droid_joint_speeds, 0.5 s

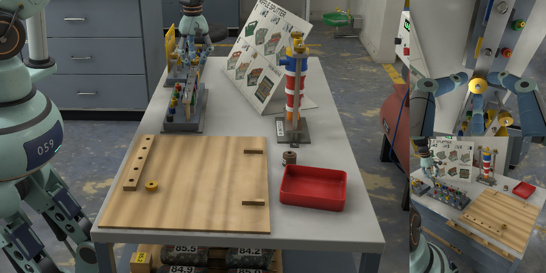R joints -59 43 83 -9 51 -119, 278 501 120, 0 -1 -100, -100 -6 1, 36, tips 0 -26 146, 23 13 146, -23 13 146. Torso joints 270. Base. Camera 861 -841 634, -34 81 -48, 93 37 -3

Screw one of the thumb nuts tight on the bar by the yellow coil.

[0.00, 0.00, 0.00, 0.00, 0.00, -1.57, 0.83, 0.000, 0.012, 0.000, -0.012, -0.007, -0.001, 0.011, -0.007, -0.001, 0.000, 0.000, 0.000, 0.000]
